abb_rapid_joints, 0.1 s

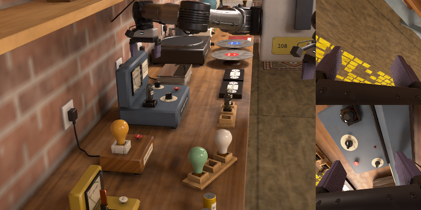R joints 102 18 83 124 81 89 -130, 154 -604 270, 6 0 -100, -20 -98 -1, 94. L joints 96 18 -85 92 -84 93 11, 521 3 290, 2 -6 -100, -90 -44 1, 94. Torso joints 402. Camera 1747 -211 679, -91 -20 -36, -20 98 -4
T_ROB_R: MoveAbsJ [101.9,17.5,82.8,123.8,81.0,89.4,-130.0], vmax, fine, tool0;
T_ROB_R: g_MoveTo 94.0;
T_ROB_L: MoveAbsJ [96.0,17.7,-84.9,92.2,-84.3,92.9,10.9], vmax, fine, tool0;
T_ROB_L: g_MoveTo 94.0;
Set_torso [402.1];

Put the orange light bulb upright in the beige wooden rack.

T_ROB_R: MoveAbsJ [101.9,17.5,82.9,123.9,81.0,89.4,-130.0], vmax, fine, tool0;
T_ROB_L: MoveAbsJ [96.0,17.8,-84.9,92.2,-84.3,92.9,10.9], vmax, fine, tool0;
